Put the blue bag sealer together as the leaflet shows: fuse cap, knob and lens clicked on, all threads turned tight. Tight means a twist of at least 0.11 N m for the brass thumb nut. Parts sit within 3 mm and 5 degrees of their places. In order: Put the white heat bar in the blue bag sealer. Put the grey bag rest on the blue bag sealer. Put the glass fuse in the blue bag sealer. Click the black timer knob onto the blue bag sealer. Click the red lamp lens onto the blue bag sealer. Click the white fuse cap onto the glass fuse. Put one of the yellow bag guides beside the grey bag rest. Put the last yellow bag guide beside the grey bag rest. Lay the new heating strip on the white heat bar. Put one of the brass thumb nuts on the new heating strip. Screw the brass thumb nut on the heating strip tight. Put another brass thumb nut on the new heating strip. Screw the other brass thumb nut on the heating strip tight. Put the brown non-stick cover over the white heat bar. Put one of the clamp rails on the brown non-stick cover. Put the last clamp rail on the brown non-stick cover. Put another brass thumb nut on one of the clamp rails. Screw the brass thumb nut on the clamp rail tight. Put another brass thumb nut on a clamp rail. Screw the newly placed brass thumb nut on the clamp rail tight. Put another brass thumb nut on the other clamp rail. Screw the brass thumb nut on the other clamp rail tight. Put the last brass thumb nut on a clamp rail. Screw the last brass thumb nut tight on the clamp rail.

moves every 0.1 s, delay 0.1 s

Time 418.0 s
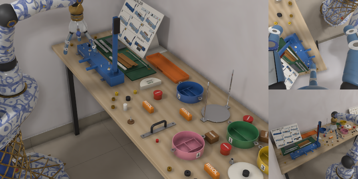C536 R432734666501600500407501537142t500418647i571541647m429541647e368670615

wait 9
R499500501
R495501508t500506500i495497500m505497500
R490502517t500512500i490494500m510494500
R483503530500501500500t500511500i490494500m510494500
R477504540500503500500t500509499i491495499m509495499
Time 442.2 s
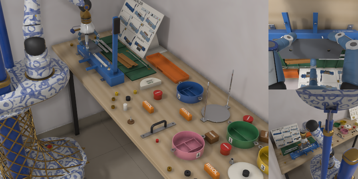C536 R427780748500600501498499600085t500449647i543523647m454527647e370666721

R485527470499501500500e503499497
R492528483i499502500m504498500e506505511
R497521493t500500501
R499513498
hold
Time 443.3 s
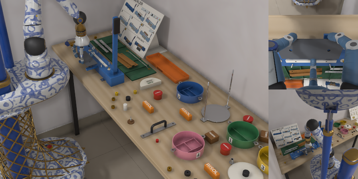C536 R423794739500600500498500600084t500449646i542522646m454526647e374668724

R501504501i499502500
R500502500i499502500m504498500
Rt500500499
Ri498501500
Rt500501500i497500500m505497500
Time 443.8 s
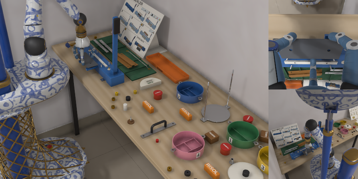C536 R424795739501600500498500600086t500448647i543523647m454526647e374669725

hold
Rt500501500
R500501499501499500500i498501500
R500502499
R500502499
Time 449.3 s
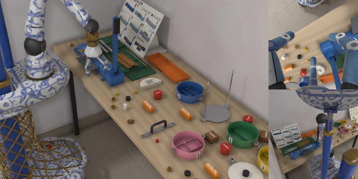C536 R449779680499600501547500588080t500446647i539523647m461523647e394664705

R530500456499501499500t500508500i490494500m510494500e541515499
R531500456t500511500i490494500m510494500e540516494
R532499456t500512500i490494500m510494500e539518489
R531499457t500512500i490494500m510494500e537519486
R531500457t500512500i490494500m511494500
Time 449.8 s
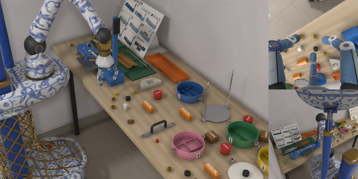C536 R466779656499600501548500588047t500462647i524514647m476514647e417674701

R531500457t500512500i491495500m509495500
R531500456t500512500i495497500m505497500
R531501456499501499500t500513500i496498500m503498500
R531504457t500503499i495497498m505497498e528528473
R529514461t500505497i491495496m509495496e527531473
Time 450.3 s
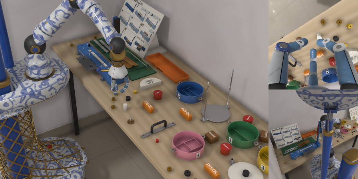C536 R483780632499600500548500587019t500481647i515509647m485508647e435688686

R525525466t500501500i499499500m501500500e524533472
R516534477t500506499i497498499m503498499
R509539489t500508498i494496497m506496497
R504531497t500500501i504502501m497502501
R501519500t500498502
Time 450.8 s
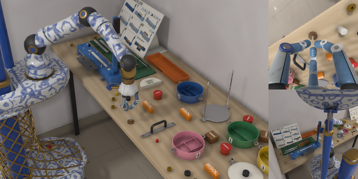C536 R492796619499600501548500587003t500488644i507504644m493504644e444703675

R500509501499500499500i506504503
hold
hold
hold
hold
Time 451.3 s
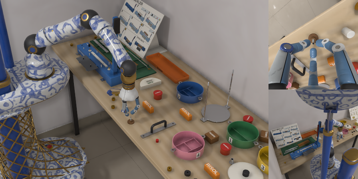C536 R493800619500600500549500587015t500484647i514508647m487508646e445703676

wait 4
R503504500
R506509500
R506513500
R505515501
R503513501
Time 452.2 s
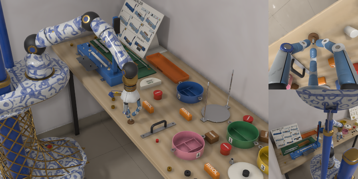C536 R495804619500600500549500587015t500484647i514508647m487508646e447707674

R501509500
R500504500
hold
R500500500
hold
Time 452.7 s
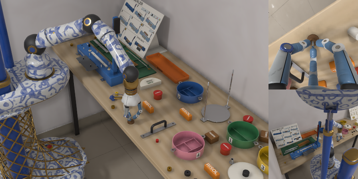C536 R495808619500600500549500587015t500484647i514508647m487508646e447709674

Rt500503500i497499500m502499501
Rt500506500i495497500m503498501
Rm504497500
Rt500506500i495497500m505497500
Rt500506500i495497500m505497500
Rt500504500i495497500m505497500
Rt500503498i495497497m505497497
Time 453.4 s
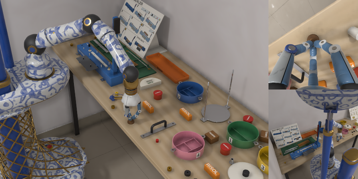C536 R495807619500600500549500587003t500492648i508505648m491505648e447708674

Rt500506495i491495493m509495493
R500499500t500507495i491495493m509495493
R500493500e500499503
R500485500t500506497i492496495
R500473501
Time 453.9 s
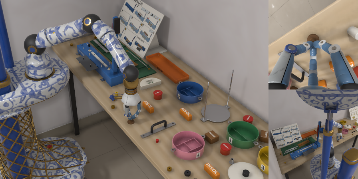C536 R495805619500600500549500587001t500492646i508504646m492505646e447707675

R499461501
R496454505
R491454513e486473515
R483465526e482471525
R476478537e478469531
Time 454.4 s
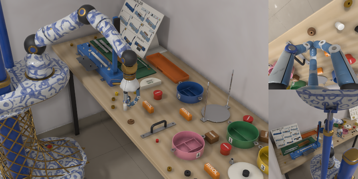C536 R492783623501600499548500587001t500492646i508504646m492505646e439693683

R472489542e475471533
R471497544e474474531
R471500545501500501500e472477528
R471501545e470478526
R470501545e468480523
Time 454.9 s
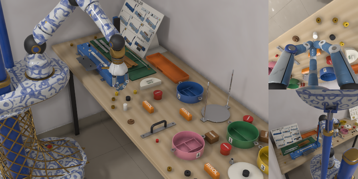C536 R477779647501600500549500587001t500492646i508504646m492505646e423678699

R470501545e466481520
R470501545e465483517
R471501545e464484514
R471501545e463485510
R470500545e463486506
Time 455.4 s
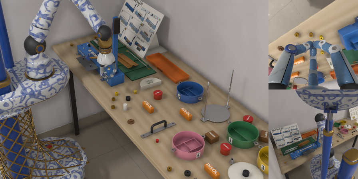C536 R460779671501600499549500587001t500492646i508504646m492505646e402668707

R470500545e463488502
R471501545e465490498
R473501545e468492496
R475500546e472494496
R479500548e478497500
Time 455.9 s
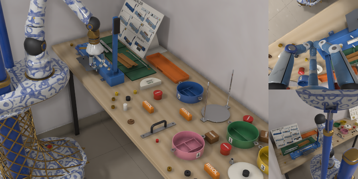C536 R444779696501600499549500587001t500492646i508504646m492505646e382662707

R482500549e482500506
R486499550e485502513
R489499551e488505518
R491499552e490507522
R493499553e491509524
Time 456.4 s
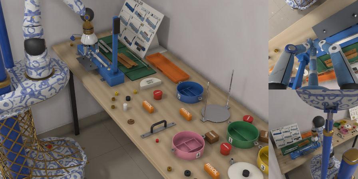C536 R436779724501600499549501587001t500492646i508504646m492505646e374664715

R494500553e491511525
R494500553e491512525
R493499553e492513525
R493500553e492514525
R494500553e493516525
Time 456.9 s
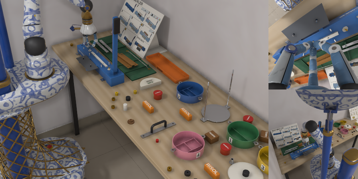C536 R431779753500600499549501587001t500492646i508504646m492505646e368671730

R494500553i492497496e494517525
R494503553e496518525
R494507551e498520525
R495516543e500522525
R497523533
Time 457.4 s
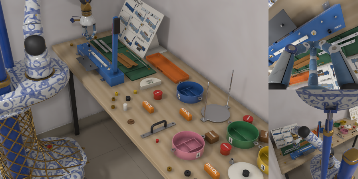C536 R427781782500600499549501587001t500492646i507505646m492505646e366683744

R499522519
R500517506
R501510501
R501503500
R501500500501500499500
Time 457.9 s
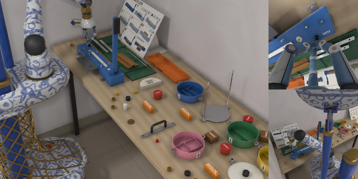C536 R426790789500600499548501587001t500492646i507505646m492505646e367687749

hold
hold
R500500500
R498501501
R497501503
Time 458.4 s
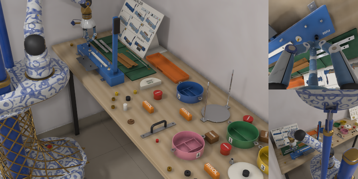C536 R426790789501600500549499587001t500492646i507505646m492505646e367687749

R497501504500499499500
R497502504500499498500
R497503504500500498500
R498503503
R500503501
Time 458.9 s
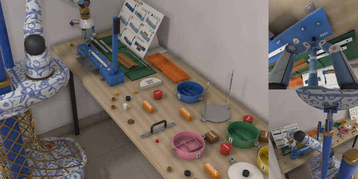C536 R424792791503600500548498588001t500492646i507505646m492505646e365688750

R501503500
R501502500
R502502500
R502502500
R501502500
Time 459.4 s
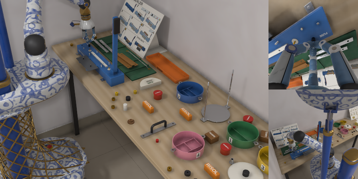C536 R425793791503600500548498588001t500492646i507505646m492505646e366689750

R500502500
R500502500
R500502500
R499503500
R499503499
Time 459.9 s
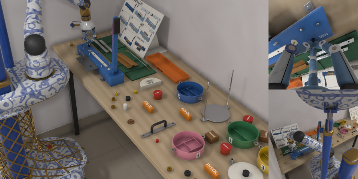C536 R425795791503600500548498588001t500492646i507505646m492505646e366690751

R500503500
R500503500
R500503500m510496495
hold
hold
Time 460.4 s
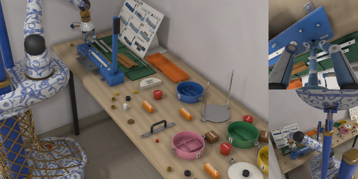C536 R425796791503600500548498588001t500492646i507505646m492505646e366690751

Ri493496496m509496495
Rt500503499i497498499m504498498
R500499500500499500500t500499500i500501500m500499500
Ri501501500m499500500
R500498500t500498500m499501500
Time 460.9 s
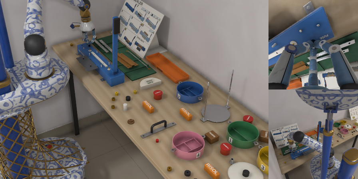C536 R425796791503600500547498588004t500491647i509505647m490505647e366690751

R500492499t500498500i502501500m498501500
R500483498500501500500t500497500i503502500m497502500e495494494
R500471494t500491500i508504500m493505500e493488488
R500464488500500500500t500486500i512507500m489507500e494480481
R502471473500498500500t500488500e497476476
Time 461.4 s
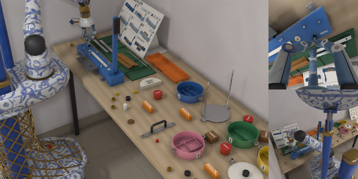C536 R425784788503600501548498588020t500481647i516509646m484510647e364684746

R504483458500497501500i507504500e500476474
R504492452499496501500t500497500
R504497450499496500500
R503500450499496500500
R503501450499496501500
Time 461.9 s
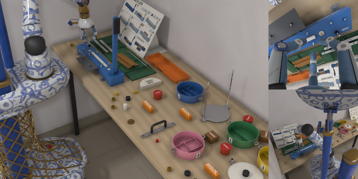C536 R427779763503600502541497591035t500474647i522513647m478513647e366671729

R504501450499496501500e508485474
R504500450499496500500e507486473
R503500450499496500500e508487471
R503500450498496501500
R503500454498497501500
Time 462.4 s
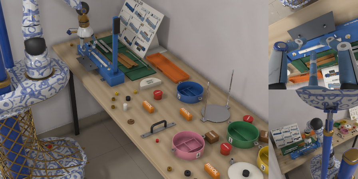C536 R429779735501600502534498594035t500474647i522513647m478513647e371663712

R503501460499498500500
R502501471
R502500483499499500500
R501500493
R500500497
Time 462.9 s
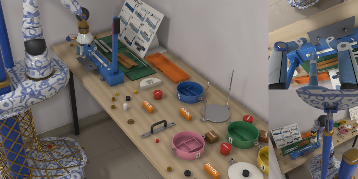C536 R431779722501600502532498595035t500474647i522513647m478513647e374660702

hold
hold
hold
B500492500
B500479500
R502500498500500500500 B500469500
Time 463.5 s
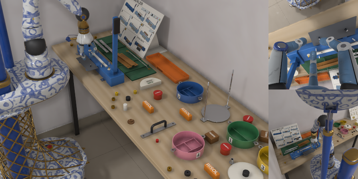C536 R432779720501600501532499595035t500474647i522513647m478513647e376660698

B499464500
B499466501
B500474501
B500486500
hold
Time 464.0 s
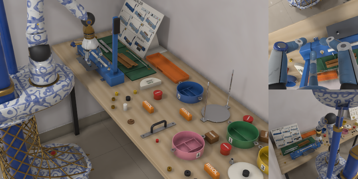C536 R441779705501600501532499595035t500474647i522513647m478513647e384660686

R498499501
hold
hold
hold
R504500493
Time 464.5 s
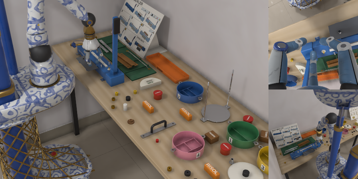C536 R440779705501600501532499595035t500474647i522513647m478513647e384660685

R509500483
R516500471500499500500
R521500461500498500500
R524499456500497500500
R525499455499497500500
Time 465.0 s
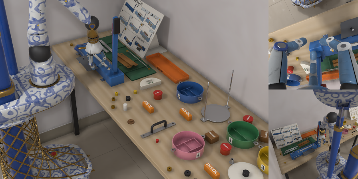C536 R448779690501600502530498596035t500474647i522513647m478513647e390660683

R526500455499497500500
R526501455499497499500e528508515
R526500455498497499500
R528499458498497500500
R535500465499497500500
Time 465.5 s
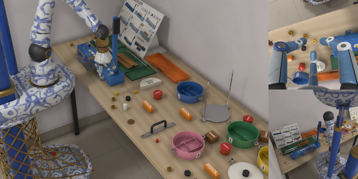C536 R463779665500600501524499597035t500474647i522513647m478513647e407665689

R541501477499497499500
R543503498499497499500e534520512
R541509517499497499500e529522517
R532524521500497499500e528523515
R521538516500498499500
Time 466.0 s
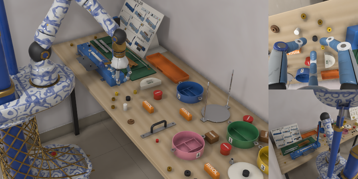C536 R484783662500600500518500598036t500474647i522513647m478513647e426677695

R511542509500498499500
R504540504
R500529502
R499518501
R499508501
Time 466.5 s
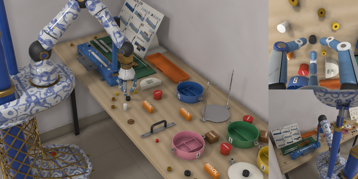C536 R489803666499600500515500599036t500474647i522513647m478513647e437686696

R500502500
hold
hold
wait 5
R502504500t500502499i498499499m503498499
R504509500t500505498i494496498m507496497
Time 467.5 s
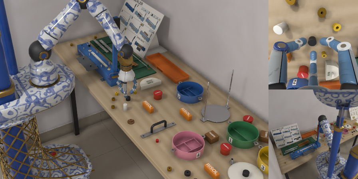C536 R489804666500600500516500599035t500474647i522513646m478513647e437686696

R505513500t500501500i498499500m502498499e508511504
R504514500t500503499i496497498m505497498e509511504
R502512501t500498501i502501501m496502501e507507501
R501508500t500499501e504504499
R500504500
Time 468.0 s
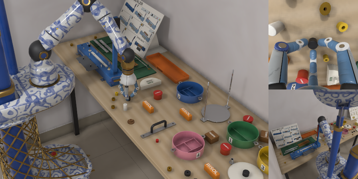C536 R490811666500600500516500599028t500477646i519511645m482511645e441691696

Rm498501501
hold
hold
Rt500505500i496498500m504498500
hold
Rt500505500m504498500
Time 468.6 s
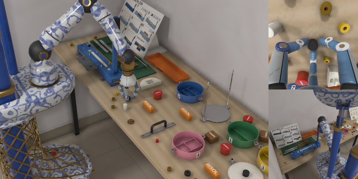C536 R490812666500600500516500599026t500479647i518510646m481511647e441691696

Rt500505500i496498500m504498500
Rt500501500i496498500m504497500
Rt500502499i498499499m502499499
Rt500505498i495497497m506496497
Rt500509496i491494495m510495495
R500495500t500509495i489493494m511494494
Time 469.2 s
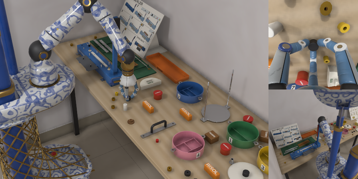C536 R490812666500600500516500599021t500482647i516510646m483510647e441691696

R500486500t500509496
R500473500
R500458500t500508497i489494495m509494495
R496451502
R489450503e469475502
